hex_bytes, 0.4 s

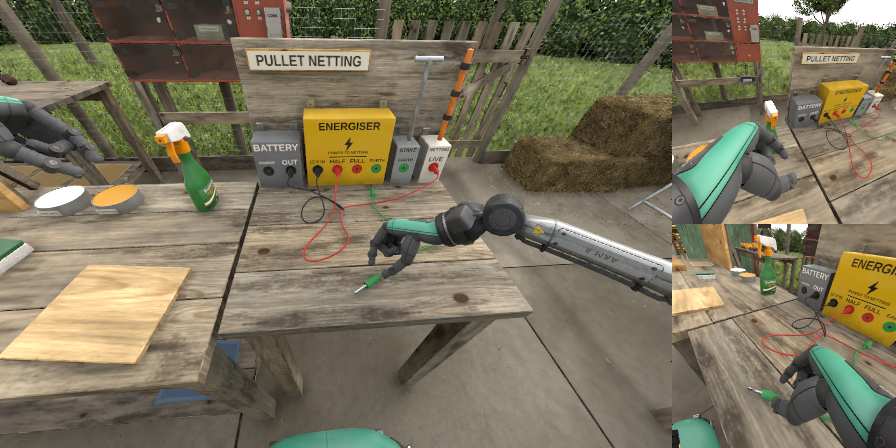R 95 373 263, -41 86 -30, -59 0 81, 11, tips 15 28 124, 15 66 126, 7 43 74, -10 40 66, -21 39 60. L -370 172 298, 64 77 4, 5 1 -100, 11, tips 15 -28 125, 15 -66 125, 6 -43 74, -10 -40 66, -21 -39 60. Base. Head -5 32. Camera 420, 1 70 71, 100 -2 0

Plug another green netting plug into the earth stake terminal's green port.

7987EE9658117E9806E28800800800800800800800800800800800800800800800800800800800800800E1A800800800800800800800800800800800800800800800800800800800800
